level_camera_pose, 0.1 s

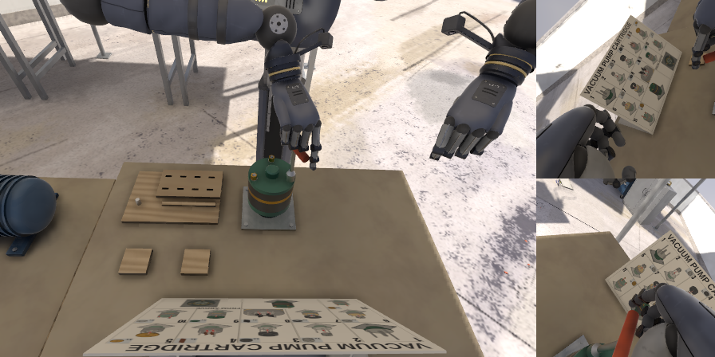R 87 405 450, 0 100 0, 46 0 -89, 71, tips 15 -12 123, 15 105 123, 6 43 75, -10 40 66, -22 39 60. L 325 340 381, -1 100 -1, 62 1 78, 15, tips 17 -26 106, 17 -68 108, 7 -44 74, -10 -40 66, -21 -39 59. Base. Camera 1490, 5 75 66, 100 -6 0
R522601363500600500546500411071t500500500i500500500m500500500r500500500l500500500 L581585345499600499562501578015t500500500i500500500m500500500r500500500l500500500 B500500500

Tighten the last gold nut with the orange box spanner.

R521602362500600500546500411045t500511502i500488502l501500499 Lt500501501r500501500
